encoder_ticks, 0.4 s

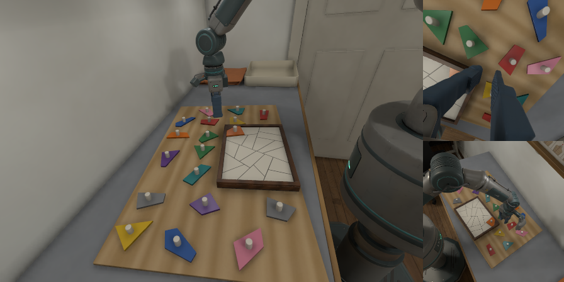R joints -7 45 92 -1 43 148, 627 71 78, 0 -1 -100, 63 -77 1, 24. Torso joints 174. Base. Camera 222 606 428, 52 -62 -59, -80 -59 -8
1968,2563,3097,2038,2532,3736,24,174,0,0,2048

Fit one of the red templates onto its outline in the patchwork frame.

1991,2647,2950,2045,2593,3702,24,174,0,0,2048
